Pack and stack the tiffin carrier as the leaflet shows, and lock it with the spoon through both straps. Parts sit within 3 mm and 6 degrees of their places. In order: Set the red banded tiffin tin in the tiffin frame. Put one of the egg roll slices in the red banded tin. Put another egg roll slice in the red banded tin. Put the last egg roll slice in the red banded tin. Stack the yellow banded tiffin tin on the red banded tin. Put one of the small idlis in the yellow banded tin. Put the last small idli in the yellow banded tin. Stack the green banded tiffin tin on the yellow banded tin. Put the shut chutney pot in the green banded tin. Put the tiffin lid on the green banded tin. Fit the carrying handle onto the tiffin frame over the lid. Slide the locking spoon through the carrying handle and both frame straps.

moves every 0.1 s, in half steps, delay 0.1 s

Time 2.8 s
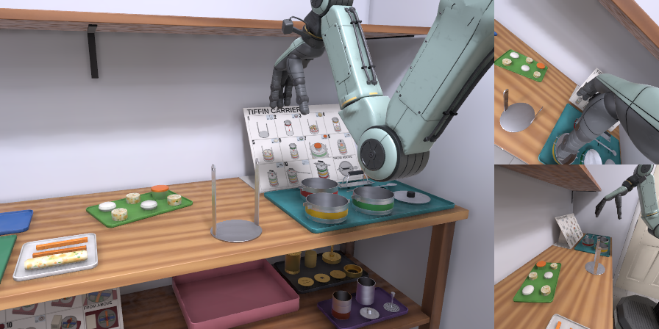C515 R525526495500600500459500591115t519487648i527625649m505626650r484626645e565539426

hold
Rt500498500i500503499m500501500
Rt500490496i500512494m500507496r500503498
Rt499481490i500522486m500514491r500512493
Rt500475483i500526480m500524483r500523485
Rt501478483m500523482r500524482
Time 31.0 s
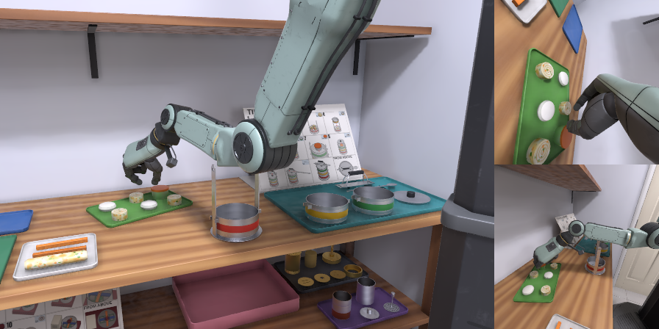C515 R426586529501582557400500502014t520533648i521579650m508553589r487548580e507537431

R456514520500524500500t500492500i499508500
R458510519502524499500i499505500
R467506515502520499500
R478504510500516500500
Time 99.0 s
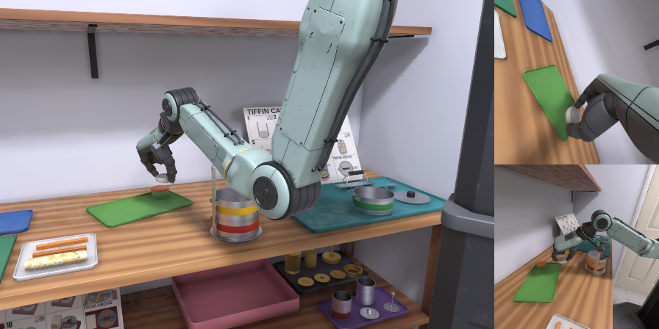C515 R445574509514592538418490556024t519527649i520585650m508553580r486550571e517553414

R588458466499530498500
R590458466498530496500
R589458464498530496500
R589460464499530498500
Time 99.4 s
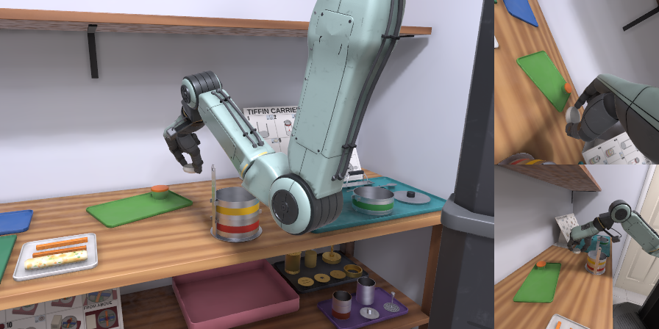C515 R465565502522592533432490572024t519527649i520585650m508553580r486550571e525556406

R589460464499530498500
R585462465499528498500
R581466470498526496500
R571472476498522496500
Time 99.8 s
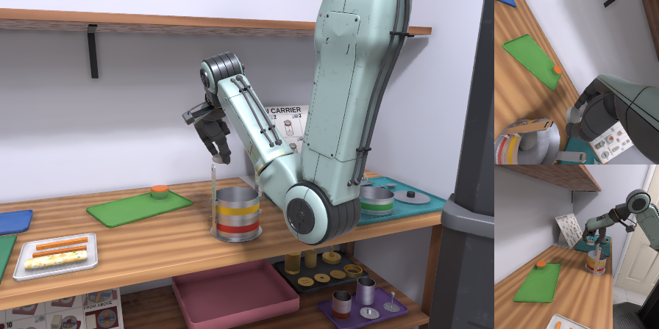C515 R484556493528592528449490585024t519527649i520585650m508553580r486550571e530557400

R548480485499516498500
R528488489499510498500
R514496496
R506498499499502498500
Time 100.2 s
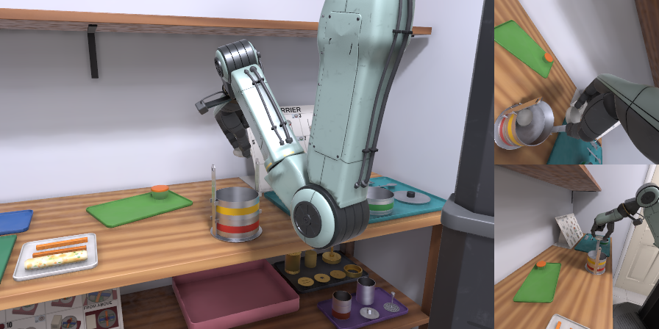C515 R496551489532592524460490591024t519527649i520585650m508553580r486550571e532558398

hold
hold
hold
R500522500
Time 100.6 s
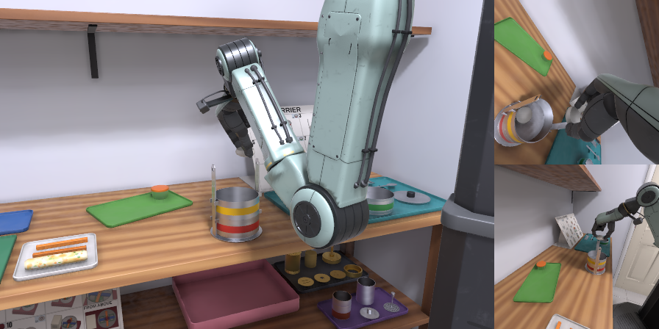C515 R497551489533592523460491591024t519527649i520585650m508553580r486550571e532558398

R500550500
R500574500
R500588500t501506499i500495499
R499584498502500499500
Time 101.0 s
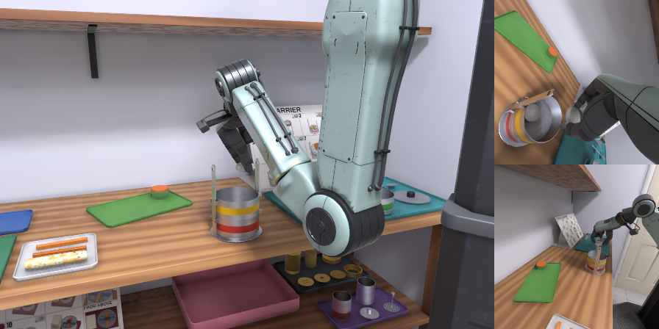C515 R497564489533592523461491591024t519527649i520585650m508553580r486550571e536558393

R499572498
R500558500
R502548499
R502540499
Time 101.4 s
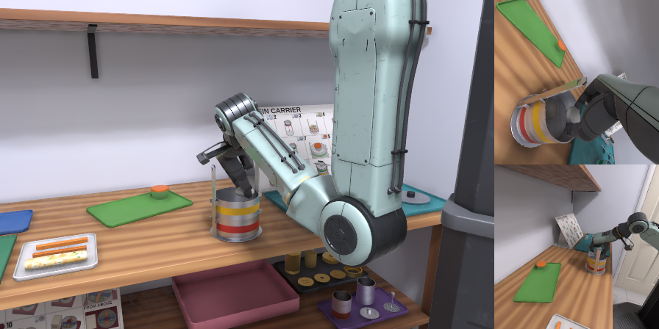C515 R497579489534591523461491592024t520527649i520585650m508553580r486550571e542558386

R500534500
R500526500
R500516500
R500508500
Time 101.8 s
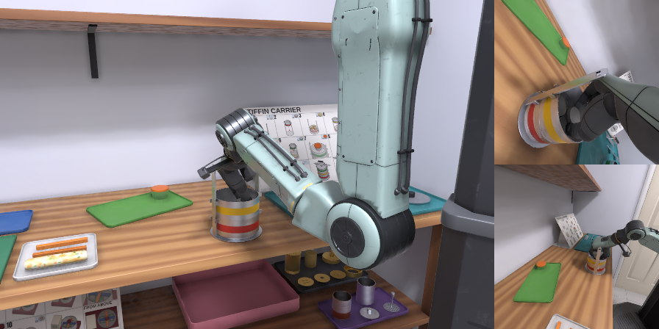C515 R497586489533591523461491591024t520527649i520585650m508553580r486550571e543558383

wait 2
Rt500504499i500496499
Rt500501500i500499500
Rt500499500i500501500
hold
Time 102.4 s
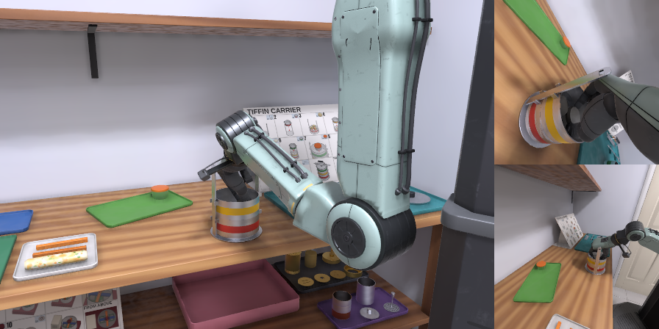C515 R497586489533591524461491591025t520526649i519586650m508553580r486550571e544558383

Rt500499500i500501500
hold
hold
R500476500
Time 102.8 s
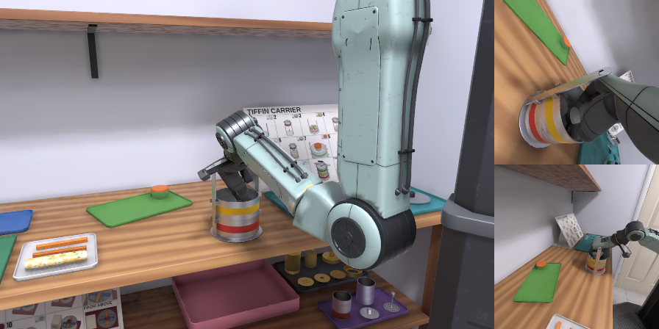C515 R497586489533591524461491591026t520525649i519587650m508553580r486550571e544558383

R500448500
R500426500m500500503r500499503
R503410501m500499506r500499505
R512408508499502503500m500500506r500499506
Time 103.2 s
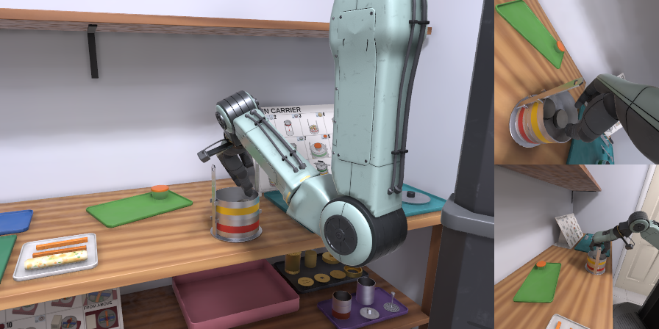C515 R497573489533591524460490591026t520525649i519587650m508553582r486549573e542558385

R524414513500502504500m500500503r500500505
R541434518502502505500m500500503
R553454524503504507500r500500502
R550474523503502507500
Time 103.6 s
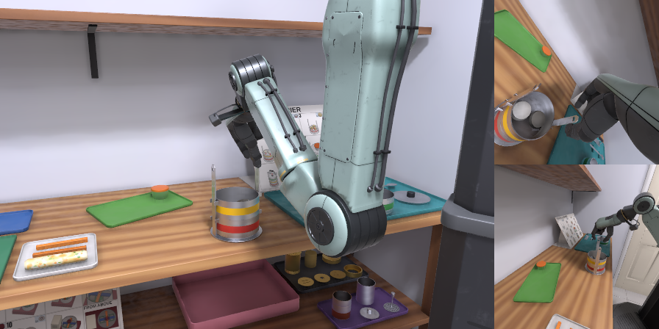C515 R504557492529592524462488592026t520525649i519587650m508552587r486549579e537558392

R539490517504502505500m500500502
R525500511503502503500
R511500506
hold
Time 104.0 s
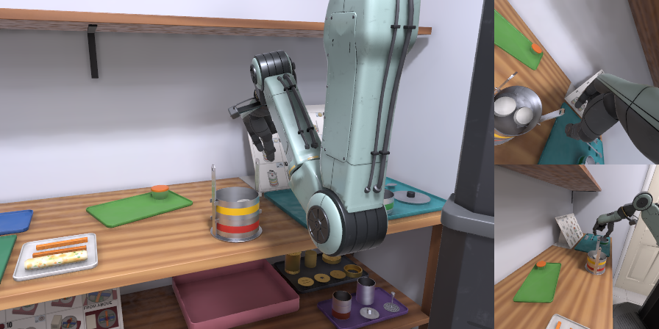C515 R511555496526593526464484592026t520525649i519587650m508552589r486548579e537558392

R500500500
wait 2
Ri500501500
Rt500492501i500511499m499501505r500500502
Rt498471500i500528496m498515526r499501515
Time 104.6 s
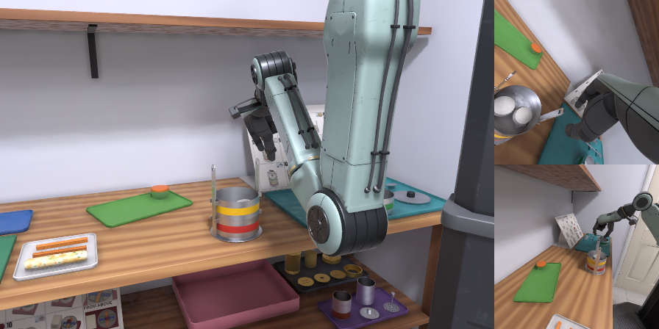C515 R511555496526593526464484592026t520525649i520588650m508552590r486548579e537558392

Rt497449491i503553485m496555545r497530547
Rt500444480i505551481m497587535r496582550
Rt501459478i506538481m499588510r498602526
Rt501479483i505518488r500577498
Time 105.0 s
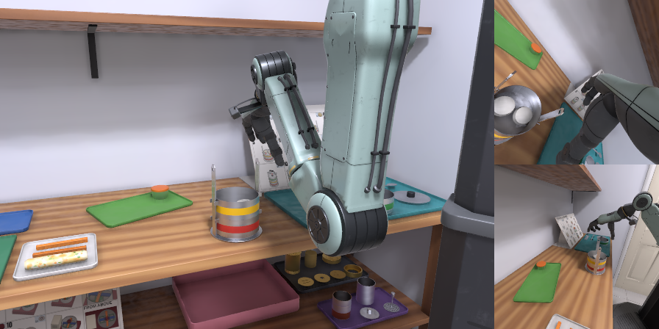C515 R511555496526593526464484592115t518469638i523643635m504618637r483598635e537558392

Rt501493492i503508494r502530490
Rt501498497m500506497r501512493
Rt501500500i501500500m500501500r500504499
R512506508502500504500t500504503i500496504m500496504r500499503
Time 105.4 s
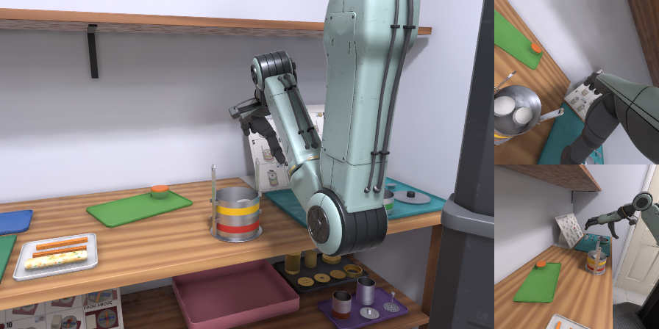C515 R511555496526593526464484592115t520457626i527655626m505655627r484653625e537558392

R533516520505498506500t500507507i500492507m500492507r500492507
R555526528506498508500t500510510i500490510m500490510r500490509
R568532533509498509500t500511509i500489510m500489510r500489509
R574534537509498509500t500512508i500489509m500489509r500489509
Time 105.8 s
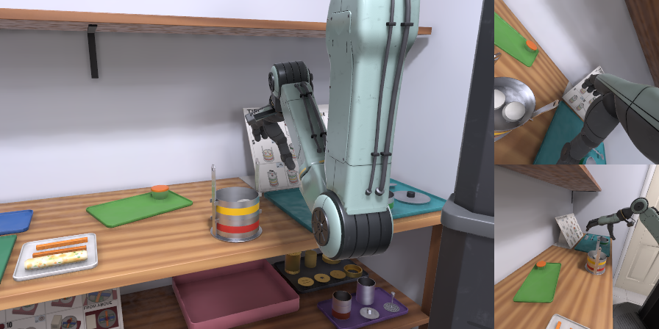C515 R518558500522593529463481591115t520463632i527648633m505648634r484647631e538558389

R575536534507496510500t500509505i500488508m500488508r500489508
R575536534506494508500i500493504m500494504r500495504
R580538536504492505500t500503502i500494504m500495503r500496502
R586540538501490502500t500502501
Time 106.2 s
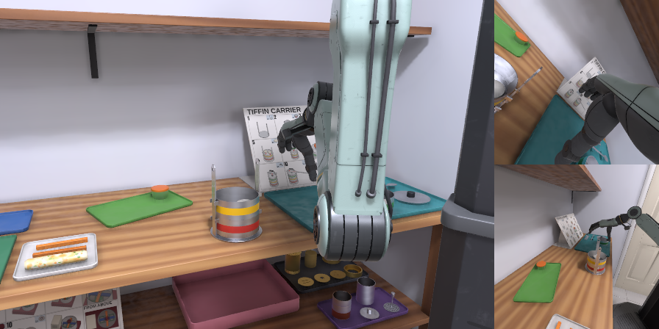C515 R536567509513593534461473588115t520476641i527634643m505635645r484635641e537558386

R588542534496488502500t500504502i500498501
R590538534494488501500t500501500i500497501m500498501
R591534531490486502500t500507501i500494502m500496501
R594532527486484504500t500501501i500501500m500501500
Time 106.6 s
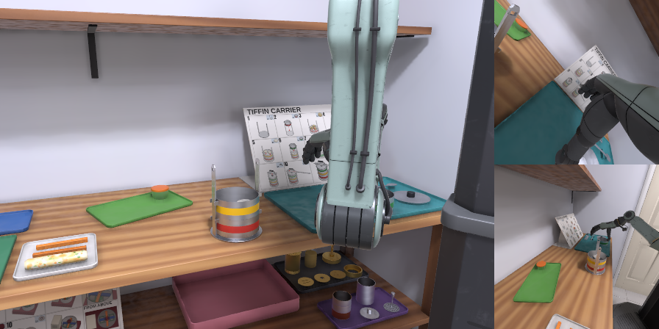C515 R556576516508594532453475585115t520479643i527631645m505632646r484633641e540558397

R599528523483484506500t500503501i500499500m500499500
R599520519479486507500t500507503i500497501m500498500
R594514514477486506500t500499500i500502499m500501500
R586512509477486506500
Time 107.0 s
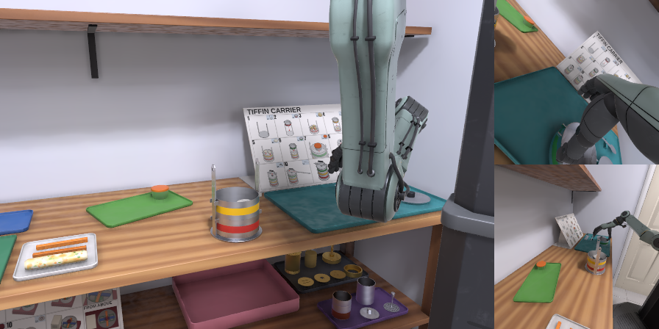C515 R577582521499598520444483581115t520485645i527628647m505630646r484633641e553554415

R562506505483490506500
R538504502488494503500
R520502500
R509500500497500499500
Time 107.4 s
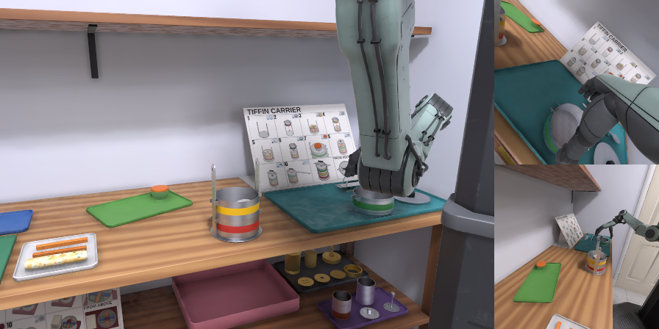C515 R590584521494600508439490578115t519480644i527632645m505633646r484633641e565547428

hold
hold
hold
R500516500
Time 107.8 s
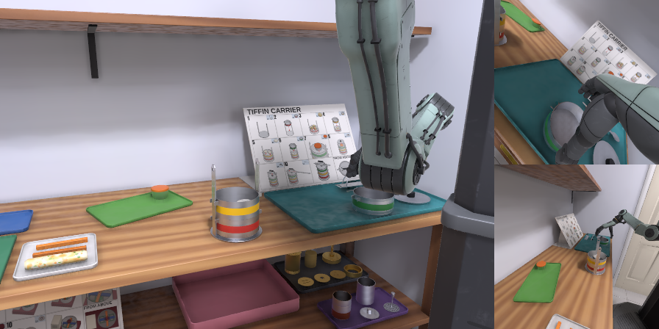C515 R590584521494600507439491578115t519480644i527632645m505633646r484633641e566546429

R499532498499500498500
R499540498
R500538500
R500530500
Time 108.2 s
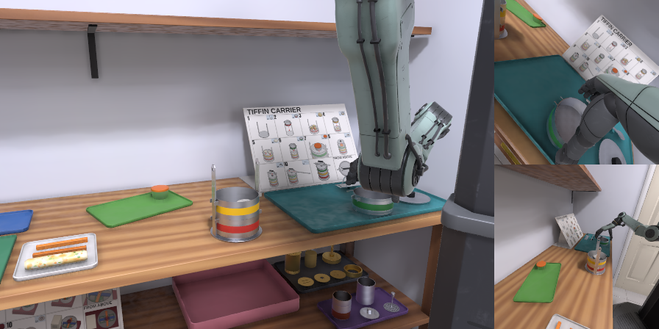C515 R590591521495600506439492578115t519480644i527632645m505633646r484633641e566547428

R500522500
R499512498
hold
hold
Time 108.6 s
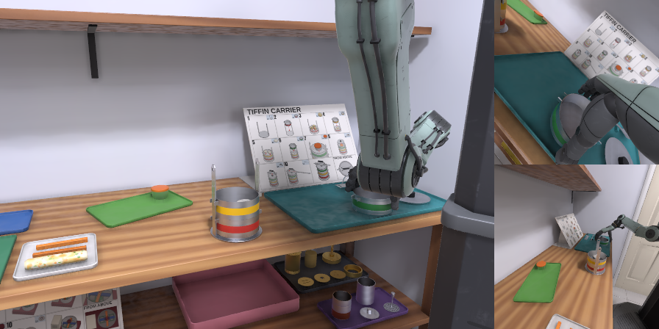C515 R590595521495600506439492578115t519480644i527632645m505633646r484633641e565547428

hold
Rt500509504m500495502r499496502
Rt501510503m500493501r498493502
Rt501507503m499493501r498493502
Rt501505502m499493501r499493502
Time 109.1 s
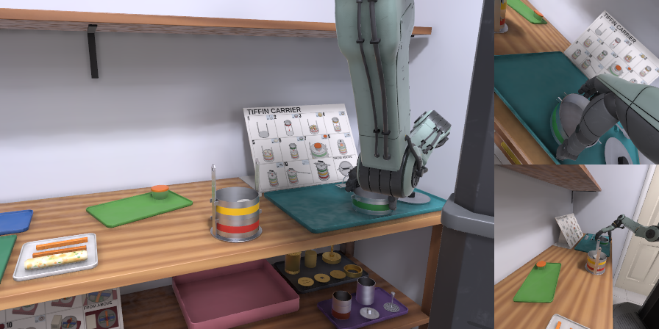C515 R590595521495600506439492578115t520488647i527632645m505627648r483628643e565547428

Rt501505502m500493501r500493502
Rm500493501r500493501
Rt501506501m500493500r500493501
Rt501509501m500493500r500493501
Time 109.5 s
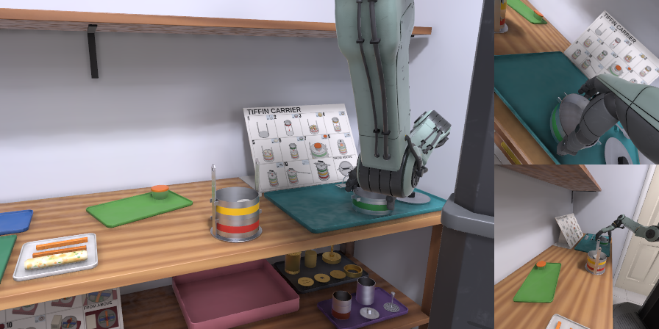C515 R590595521495600506439492578115t521492648i527632645m505622648r482620645e565547428

Rr501493501
Rr501493501
Rt499508501r501493501
Rm501494501
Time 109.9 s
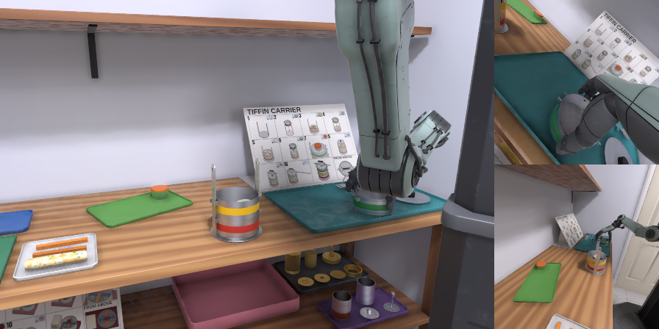C515 R590595521495600506439492578115t523492648i527632645m504621648r483616645e565547428

R500496500t497508501r501495500
R500484500
R495470498
R475460494
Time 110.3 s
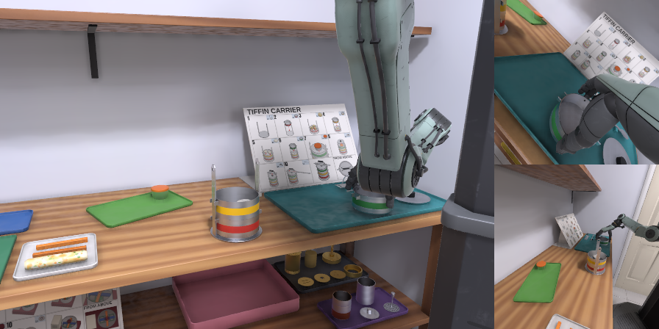C515 R590592521495600507439492579115t523493648i527632645m505621648r483616645e565547428

R452454487
R433446478
R421440472
R416436470500498500500
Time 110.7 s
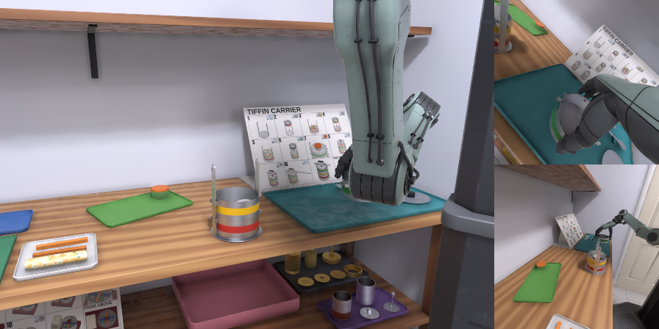C515 R579581517496600507439492579115t523493648i527632645m505621648r483616645e560550424

R417438468
R419440467
R416442466
R413442467499498503500
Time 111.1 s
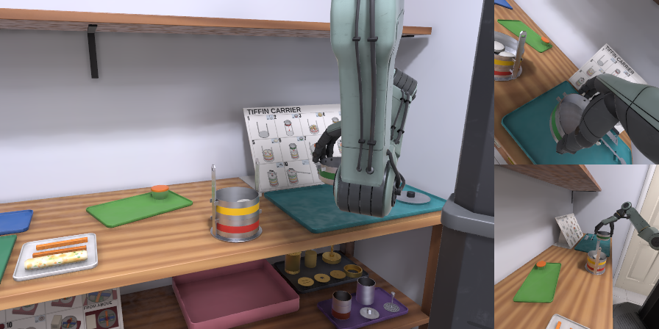C515 R560568510496600507438492578115t523493648i527632645m505621648r483616645e552553418

R413444469
R413448467
R411450468
R408452467
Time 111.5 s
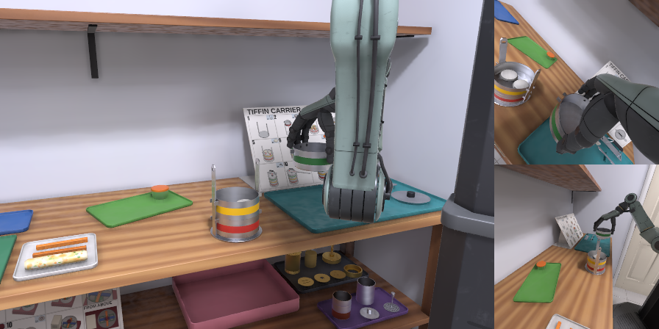C515 R541556503496600507438492578115t523493648i527632645m505621648r483616645e546555415

R407454465498498501500
R405460464498496501500
R405468464501492502500
R403480465501490502500
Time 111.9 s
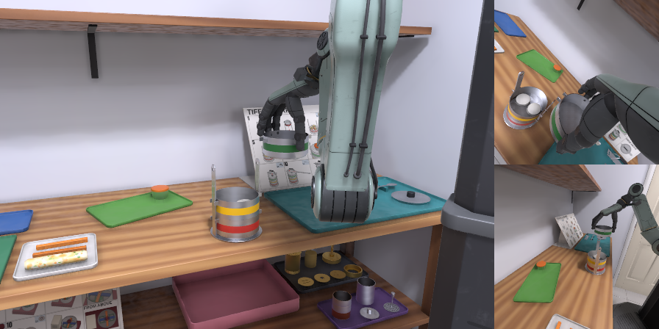C515 R520546495496600506436492577115t523493648i527632645m505621648r483616645e541555414

R401490466499488503500
R405500466499486503500
R418506469499486503500
R443508477501488502500
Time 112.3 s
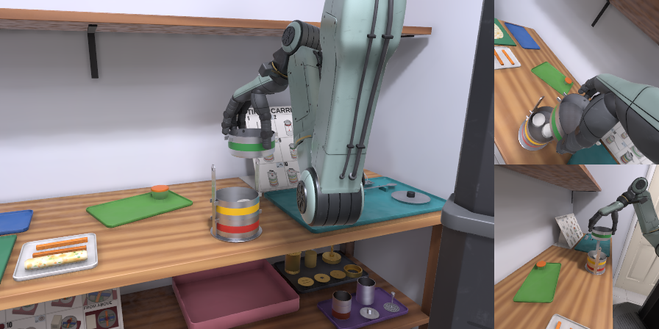C515 R498545487495600506429492570115t523493648i527632645m505621648r483616645e535556412

R467506486
R486504493
R495502498498498501500
R497500499
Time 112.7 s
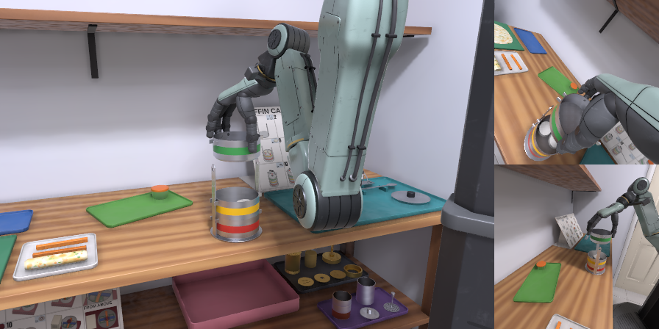C515 R492546484495600506427492568115t523493648i527632645m505621648r483616645e533556410

hold
hold
hold
R500510500501500502500
R502520499
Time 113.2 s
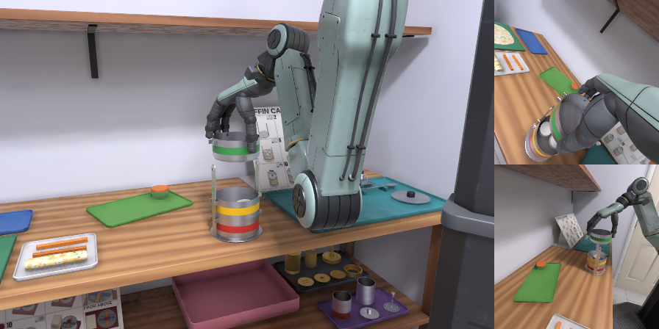C515 R491546484494600505426492567115t523493648i527632645m505621648r483616645e533556410

R501524497
R499524498
R500530500500502500500
R500536500
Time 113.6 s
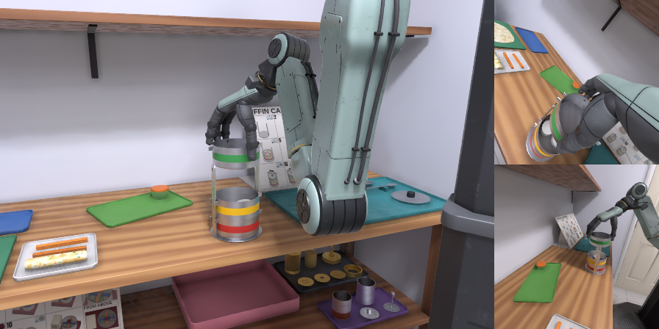C515 R491551484494600505426492567115t523493648i527632645m505621648r483616645e534557405

R500540500
R500542500
R502548499
R502550499
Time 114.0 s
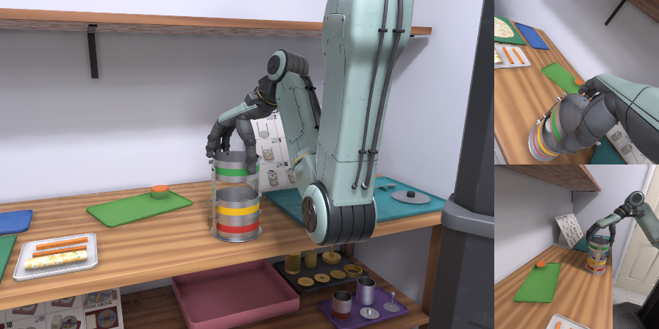C515 R491560484494600505427492568115t523493648i527632645m505621648r483616645e536558398

R500542500
R500528500
R499520498
R500514500
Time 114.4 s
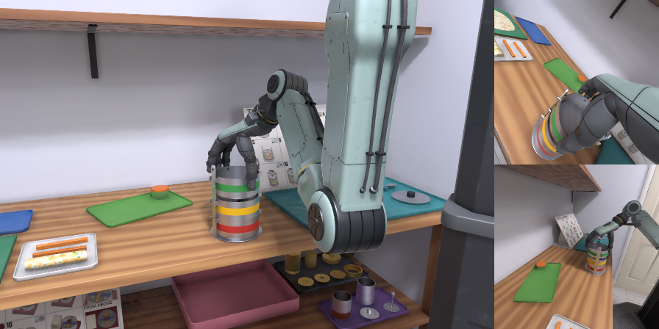C515 R491569484494600505427492568115t523493648i527632645m505621648r483616645e537558392

R500508500
hold
hold
hold
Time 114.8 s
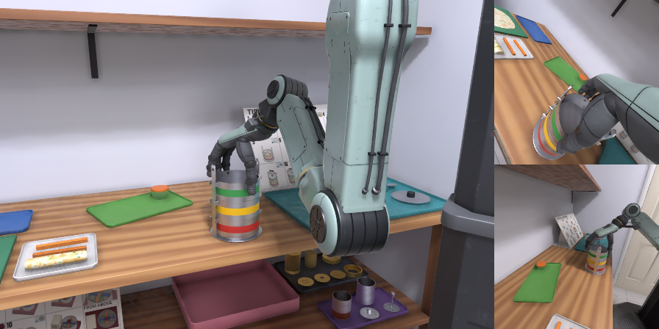C515 R491572484494600506427492568115t523493648i527632645m505621648r483616645e538558391

Rt499504500m500497500r500497500
Rt499500500m500499500r500500501
Rt500499500m500501500r500501500
Ri500501499
Rt500499500i500502498m500501500r500501500
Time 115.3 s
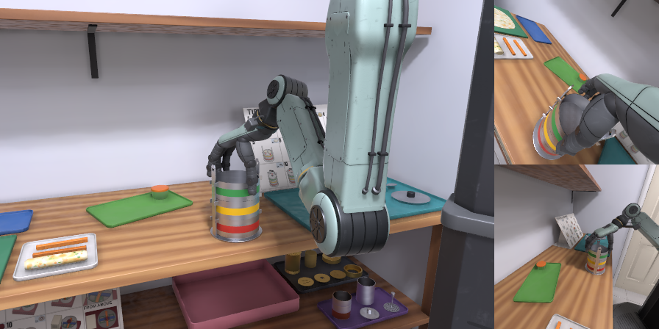C515 R491571484494600506427492568115t523491648i527632645m505622648r483617645e538558391

Ri500503498m500502500r500502500
Rt500497500i500506496m500505500r500505500
Rt498493498i500505497m500506499r501508500
Ri500503499m501504500r501510499
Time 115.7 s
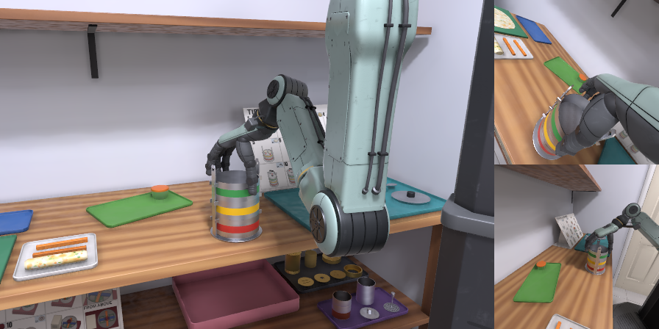C515 R491571484494600506427492568115t523489648i527636642m504626648r483621645e538558391

Rt497497499i500500501
Ri500498502
Ri500497502
Ri500497502
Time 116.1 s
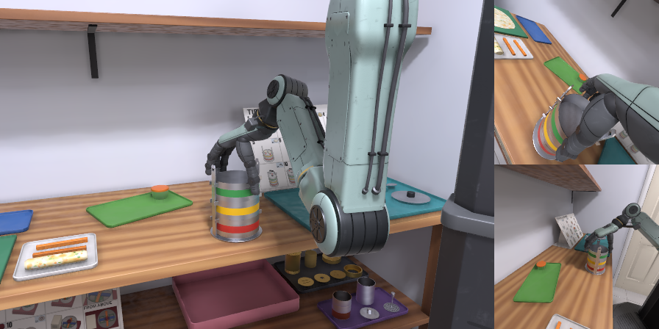C515 R491571484494600506427492568115t520484646i527638642m505629648r483629644e538558391

Ri500497502
Ri500497502
R500492500i500497502
R500476500i500497501
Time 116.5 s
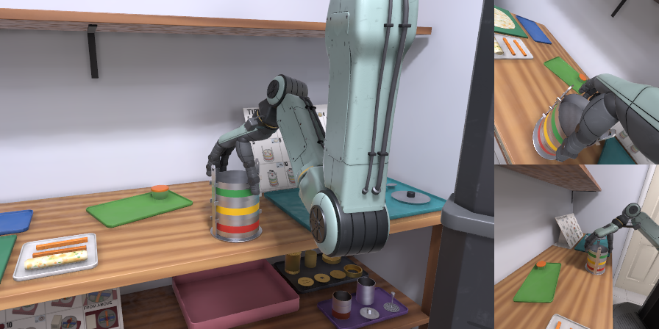C515 R491571484494600506427492568115t520484646i527634644m505629648r483629644e538558391

R497464503501500502500i500497501
R492460510503500503500i500497501
R487466515506502504500i500497502
R485476516506502504500
